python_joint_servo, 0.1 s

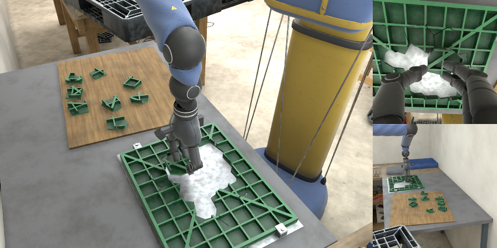R joints 89 17 -113 91 -67 -2 -86, 755 -3 69, -1 -1 -100, -35 -94 1, 34, tips 0 -28 176, 15 28 178, -15 28 178. Torso joints 873. Base. Camera 1216 430 754, -55 -52 -65, -68 73 0
arm.servo_j([1.546, 0.297, -1.970, 1.595, -1.175, -0.033, -1.493])
arm.gripper.move(0.034)
arm.move_thumb(0.000, -0.028, 0.176)
arm.move_index(0.015, 0.028, 0.178)
arm.move_middle(-0.015, 0.028, 0.178)
torso.move(0.873)
base.move(0.000, 0.000, 0.000)

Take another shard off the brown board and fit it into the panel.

arm.servo_j([1.535, 0.298, -1.976, 1.587, -1.157, -0.044, -1.509])
arm.gripper.move(0.019)
arm.move_thumb(0.000, -0.019, 0.173)
arm.move_index(0.015, 0.021, 0.176)
arm.move_middle(-0.015, 0.020, 0.176)
torso.move(0.874)
